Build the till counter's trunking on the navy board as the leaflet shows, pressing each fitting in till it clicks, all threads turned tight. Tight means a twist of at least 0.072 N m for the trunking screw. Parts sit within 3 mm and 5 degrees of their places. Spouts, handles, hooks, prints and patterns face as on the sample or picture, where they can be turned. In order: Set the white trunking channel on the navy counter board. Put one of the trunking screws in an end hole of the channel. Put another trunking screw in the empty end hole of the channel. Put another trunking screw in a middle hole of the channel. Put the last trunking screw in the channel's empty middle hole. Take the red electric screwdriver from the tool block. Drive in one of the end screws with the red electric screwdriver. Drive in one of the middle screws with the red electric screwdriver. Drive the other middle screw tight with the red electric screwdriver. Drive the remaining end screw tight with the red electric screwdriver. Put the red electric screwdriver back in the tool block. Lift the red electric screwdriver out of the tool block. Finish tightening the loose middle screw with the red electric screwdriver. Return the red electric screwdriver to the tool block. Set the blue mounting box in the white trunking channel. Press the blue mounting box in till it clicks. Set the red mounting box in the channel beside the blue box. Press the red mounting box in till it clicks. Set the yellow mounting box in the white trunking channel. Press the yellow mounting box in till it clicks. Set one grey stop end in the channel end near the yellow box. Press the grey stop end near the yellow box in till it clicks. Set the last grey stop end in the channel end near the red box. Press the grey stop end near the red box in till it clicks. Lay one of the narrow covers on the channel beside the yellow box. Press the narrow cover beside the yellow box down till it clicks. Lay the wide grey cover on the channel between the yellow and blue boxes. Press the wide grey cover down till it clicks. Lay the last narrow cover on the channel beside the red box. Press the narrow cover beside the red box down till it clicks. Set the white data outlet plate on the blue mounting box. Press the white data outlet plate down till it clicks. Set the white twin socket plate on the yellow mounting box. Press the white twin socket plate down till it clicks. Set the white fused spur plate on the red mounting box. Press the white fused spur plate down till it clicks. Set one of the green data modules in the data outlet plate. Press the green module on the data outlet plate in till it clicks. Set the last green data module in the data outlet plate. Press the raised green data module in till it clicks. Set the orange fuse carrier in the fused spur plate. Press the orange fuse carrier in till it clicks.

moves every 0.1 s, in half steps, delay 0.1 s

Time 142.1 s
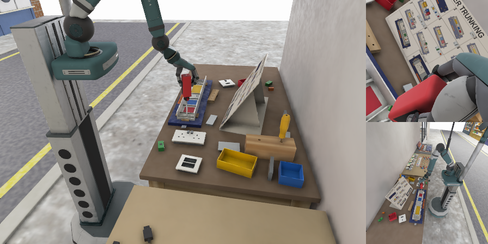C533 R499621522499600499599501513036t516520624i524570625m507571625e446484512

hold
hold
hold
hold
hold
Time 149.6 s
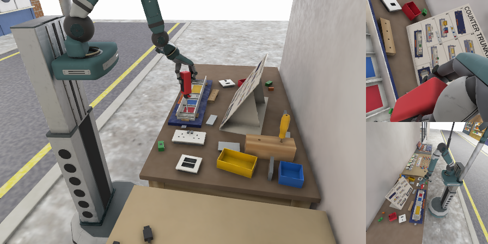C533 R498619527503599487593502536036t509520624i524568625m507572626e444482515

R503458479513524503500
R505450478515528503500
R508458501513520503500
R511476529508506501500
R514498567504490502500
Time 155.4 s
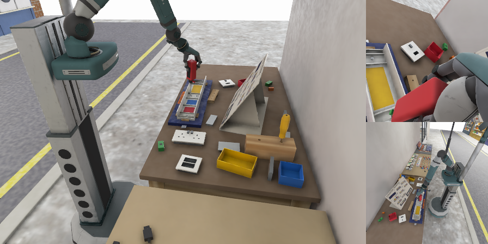C533 R506622577497600506591501543035t507520623i524568625m507573625e447493537

hold
hold
R497510500500502503500
hold
hold
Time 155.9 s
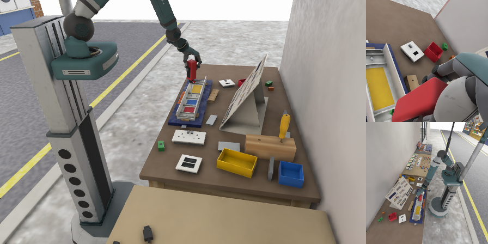C533 R506622577496600507591501542035t507520624i524568625m507573625e447493537

R497508500m499480493
hold
R497510500
hold
hold
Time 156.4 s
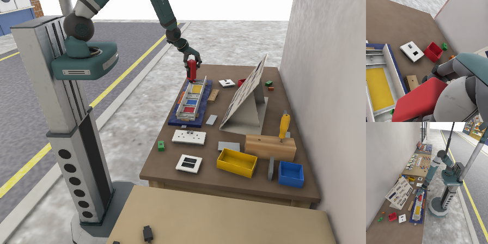C533 R507622577497600507591500542035t507520624i525567625m508573625e447493537

hold
hold
R496508498
hold
R497510500
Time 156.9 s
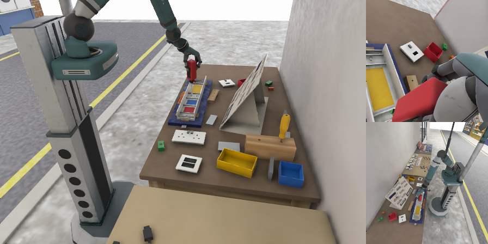C533 R507622577497600507591500542035t507520624i525567625m508572625e447493537

hold
R494510499
hold
hold
hold
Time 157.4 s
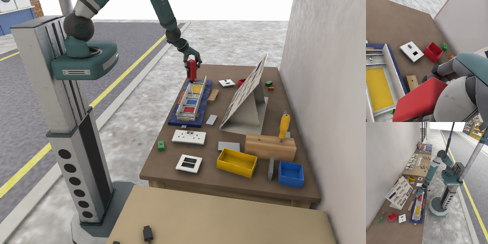C533 R507622577497600507591500542035t507520624i525567625m508572625e447493537

hold
hold
hold
hold
hold
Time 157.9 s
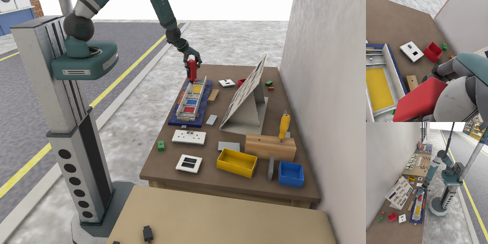C533 R507622577497600507591500542035t507520624i525567625m508572625e447493537

Rt508541485m498481494
hold
hold
hold
hold
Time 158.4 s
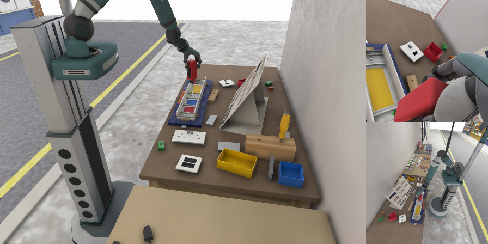C533 R507622577497600507591500542035t506520623i525567625m508573625e447493537

hold
hold
hold
R496508501
hold
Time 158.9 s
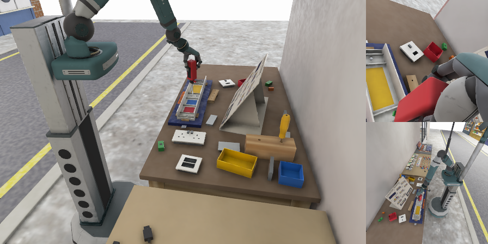C533 R507622577497600507591500542035t506520623i525567625m508573625e447493537

R496510501
hold
hold
R497510503
Rt511540485m497480494
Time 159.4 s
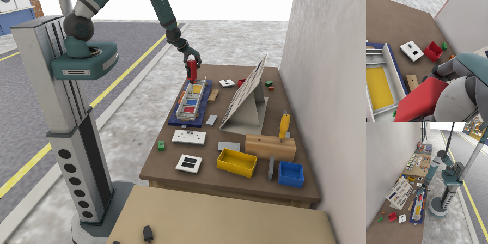C533 R507622577496600506591501542035t506520623i525567625m508573625e447493537

hold
hold
hold
hold
hold
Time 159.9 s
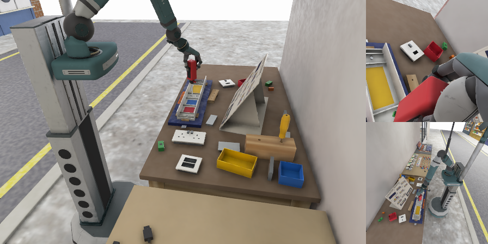C533 R507622577496600506591501542035t507520623i524568625m506573625e447493537

hold
hold
hold
hold
hold
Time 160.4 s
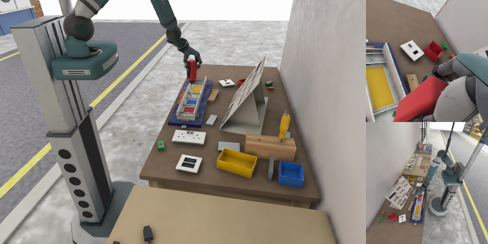C533 R507622577496600506591501542035t507520623i524568625m506573625e447493537

R497508503
hold
R497510503
hold
hold
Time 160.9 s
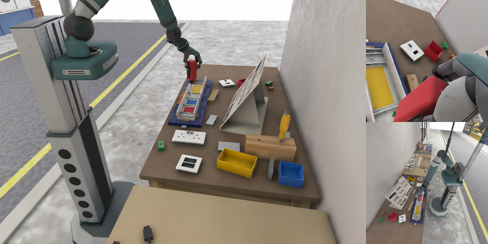C533 R507622577496600506591501542035t507520623i524568625m506573625e447493537

hold
hold
hold
hold
hold
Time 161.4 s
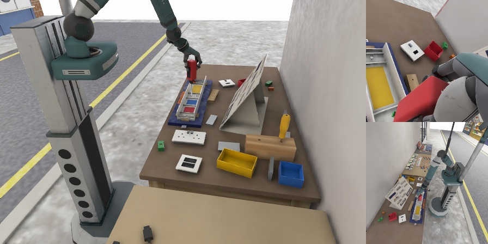C533 R507622577496600506591501542035t507520623i524568625m506573625e447493537

hold
hold
hold
hold
Rt508540485m499480494
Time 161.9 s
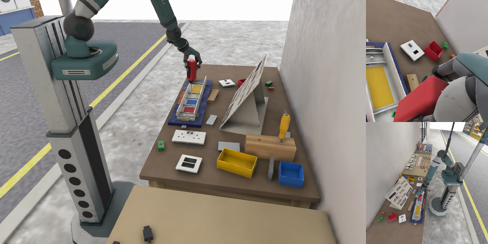C533 R507622577496600506591502542035t507520623i524568625m506573625e447493537

hold
hold
hold
hold
hold
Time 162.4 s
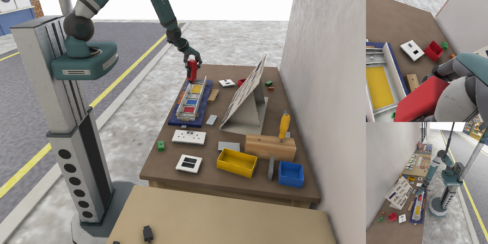C533 R507622577496600506591502542035t504521623i524568625m507574626e447493537

hold
R498496501t512539486m499478493
R497490503
R497484503
R496482501
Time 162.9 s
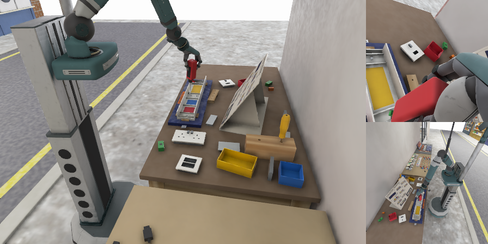C533 R506621577495600506591502542035t506521623i525568625m508574626e447492537

R498486501
R500494500
hold
hold
R500498500499498498500
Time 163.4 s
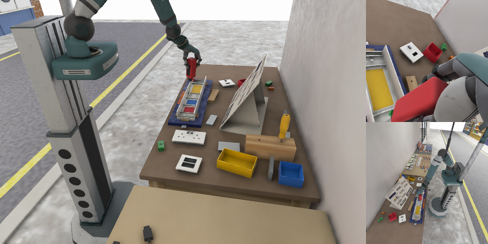C533 R506619577495600506591502542035t506521623i525568625m508574626e445490536

R498500501499496498500
R498500501499496498500
R498500501499496498500
R498498501500496497500
R497500500500496497500
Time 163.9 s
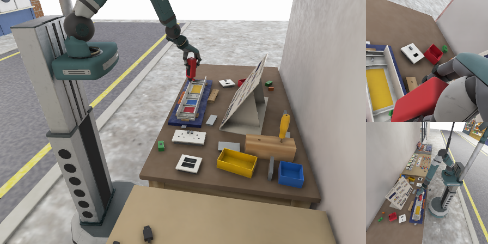C533 R506619578497600505590501545035t507521623i525568625m508574626e445490536

R497500500499496498500
R498500501499496498500
R498500501499496498500
R497500500499496498500
R497500500499496498500
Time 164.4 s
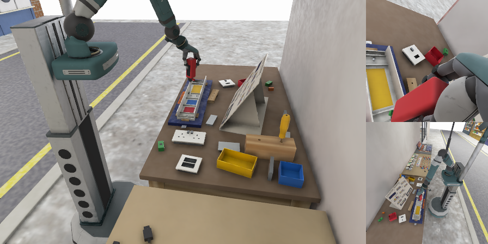C533 R505619578499600503588499548035t507521623i525568625m508574626e445490537

R498498501499496498500
R498500501499496498500
R498500501499496496500
hold
R497498500499496498500
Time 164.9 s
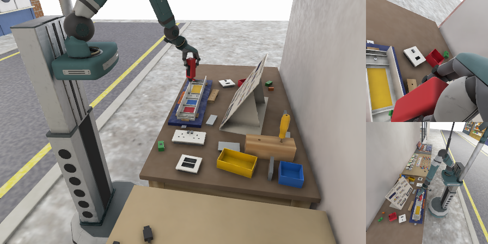C533 R505620578501600502586498551035t507521623i525568625m508574626e445490537

R498498501499496498500
R498500501499496498500
R498504501
R500508500499498498500
R500510500
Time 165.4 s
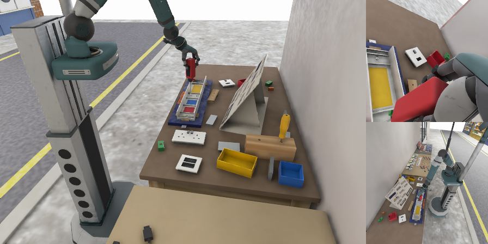C533 R505620578502600501585497553035t507521623i525568625m508574626e445491537

R499512498
hold
R499512498t512539486i497480493
hold
hold
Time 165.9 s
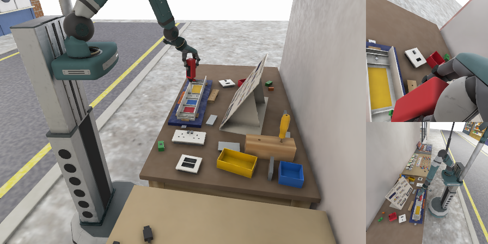C533 R505621578504600501584496553035t507521623i525568625m508574626e446491538

hold
hold
hold
hold
hold
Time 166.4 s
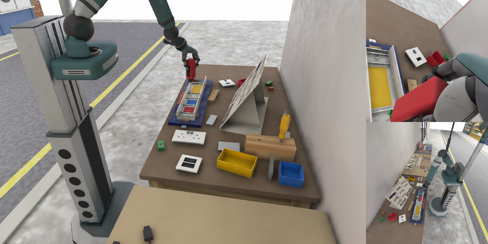C533 R505621578503600501584497553035t508521623i525568625m508573626e446491538

R497508500
hold
hold
R497510500
hold
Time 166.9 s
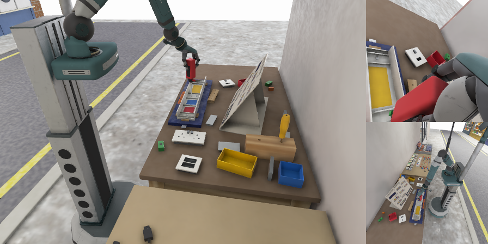C533 R505621578503600501584497553035t508521623i525568625m508573626e446491538

R498508501
hold
hold
hold
R499510498t508540485
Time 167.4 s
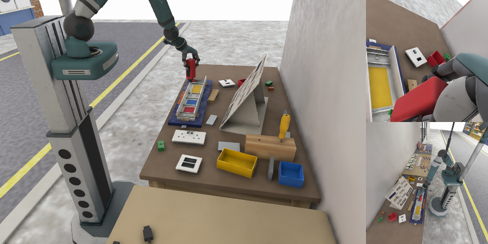C533 R505621578503600501584497553035t508520623i525568625m508573626e446491538

hold
hold
hold
hold
R497508500
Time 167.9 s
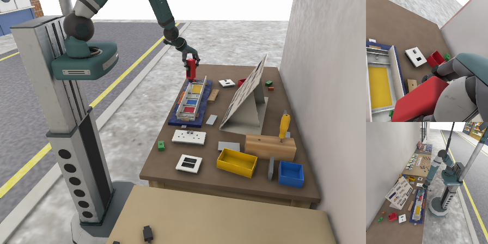C533 R505621578503600501584497553035t507521623i525568625m508573626e446492538

hold
R494506508496492498500
R487504519489480493500
R482504522487472490500
R478504521487472490500
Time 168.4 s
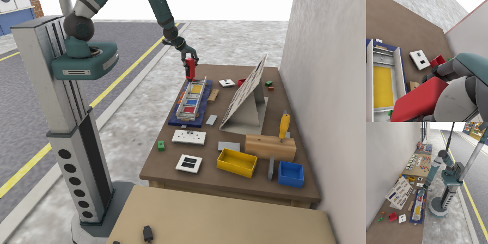C533 R504621580506600496579497562035t507521623i525568625m508574626e445491539

R482502515489480493500
R489498509495488497500
R495488504
R498480501
R498482501
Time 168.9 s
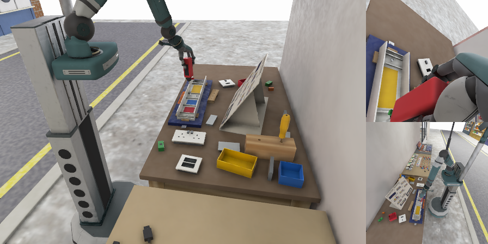C533 R501620583511599491570499571035t507521623i525568625m508573626e443491540

hold
hold
hold
R503488495503506500500
R508476488505512503500
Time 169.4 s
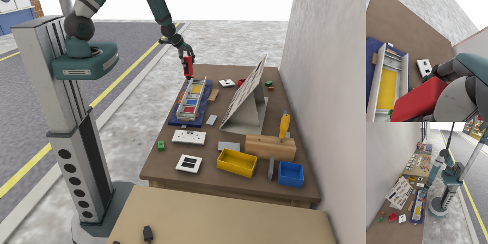C533 R501618583511599491570498571035t507521623i525568625m508573626e442489540

R513462484508518506500
R516456482512524508500
R522460479512526508500
R525474480511524507500
R532508482505516503500
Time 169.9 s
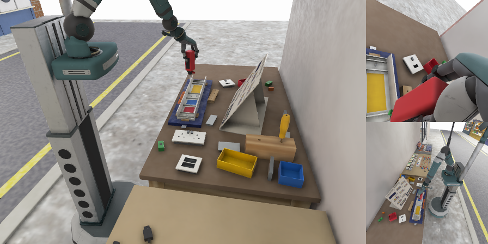C533 R505609579504600499583497556035t507521623i525568625m508573626e439484534

R537538488501508502500
R534546490500506500500
R526536491
R513518494
hold
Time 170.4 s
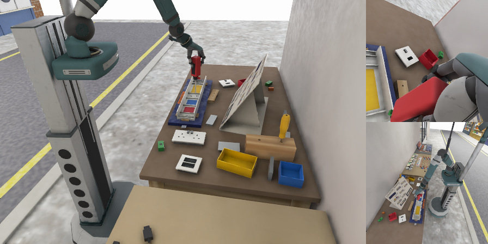C533 R513617576503600501587497550035t507521623i525568625m508573626e446490535

hold
hold
R499502498
R500504497499498498500
R500506497497496497500
R500508500
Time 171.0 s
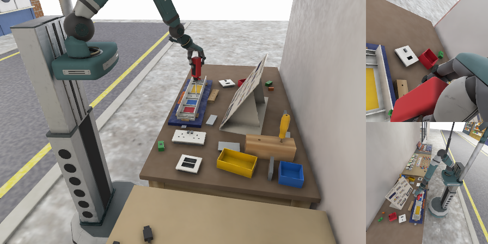C533 R513618576503600500586497550035t507521623i525568625m508573626e447491535

R500510500
R500510500
R500508500
R500508500
hold
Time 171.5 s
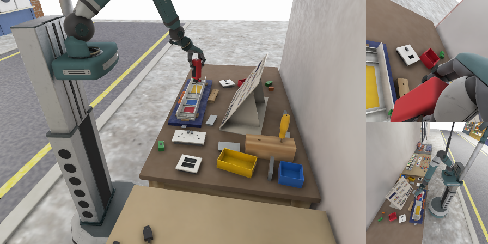C533 R513621576504600500586496552035t507521623i525568625m508573626e449493536

Rt510539486m498478491
hold
hold
hold
hold
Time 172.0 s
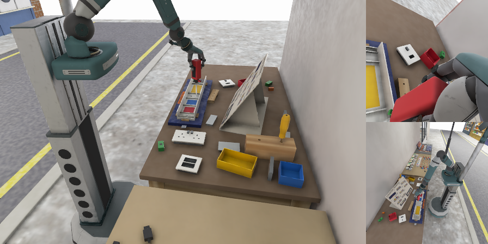C533 R513621576504600500586497552035t508520623i525568625m508573626e449494536

R500502500
R502504499
R502506499
hold
R500508500
hold
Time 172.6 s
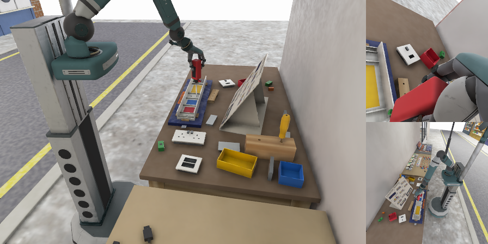C533 R513621576504600500586497552035t508520623i525568625m508573626e449494536

hold
hold
hold
hold
hold
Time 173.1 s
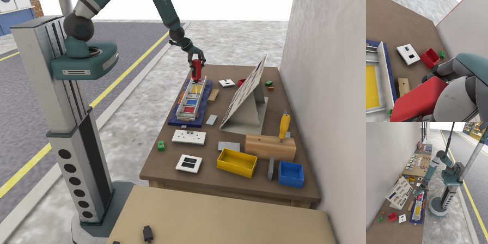C533 R513621576504600500586496552035t508520623i525568625m508573626e449494536

hold
Rt508539486
R500508500
hold
hold
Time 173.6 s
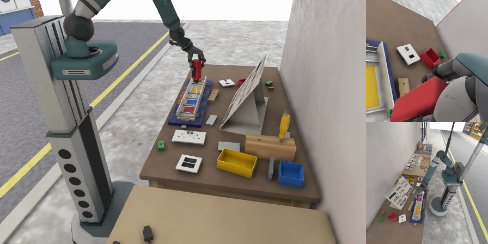C533 R513621576504600500586496552035t507521623i525568625m508573626e449494536

hold
R499508498
hold
hold
hold
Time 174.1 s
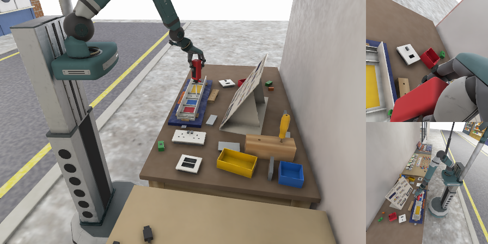C533 R513621576504600500586496552035t507521623i525568625m508573626e449494536

R500508500
hold
hold
hold
hold
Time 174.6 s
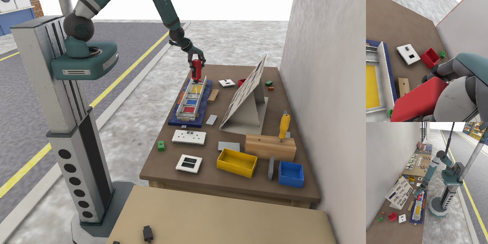C533 R513622576504600500586496552035t507521623i525568625m508573626e449494537

R500508500
hold
hold
hold
hold
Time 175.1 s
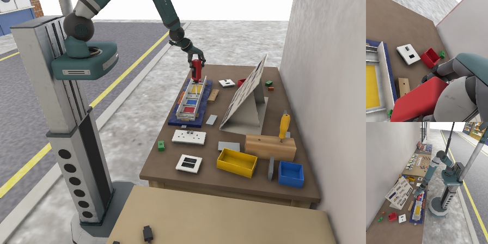C533 R513622576504600500586496552035t507521623i525568625m508573626e449494537

R499508498
hold
R500508500
hold
hold
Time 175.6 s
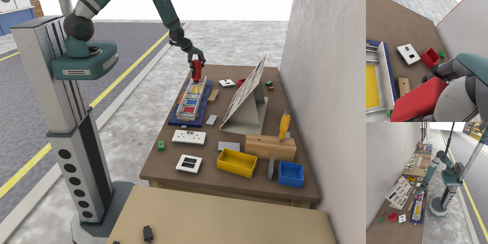C533 R513622576504600500586496552035t507521623i525568625m508573626e449494537

hold
hold
hold
R500510500
hold
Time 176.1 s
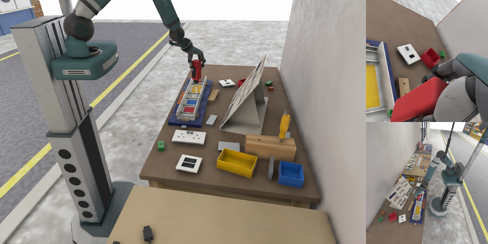C533 R513622576504600500586496552035t507521623i525568625m508573626e449494537

R499508498
hold
hold
hold
hold
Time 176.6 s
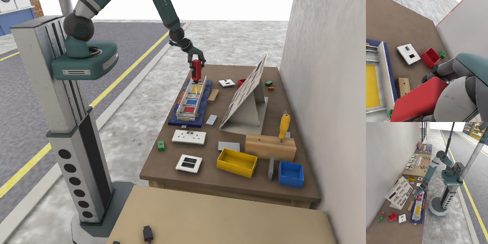C533 R513622576504600500586496552035t507521623i525568625m508573626e449494537

hold
R502508499500500500500t514539487i496482494
hold
Rt518539486
Rt520539486
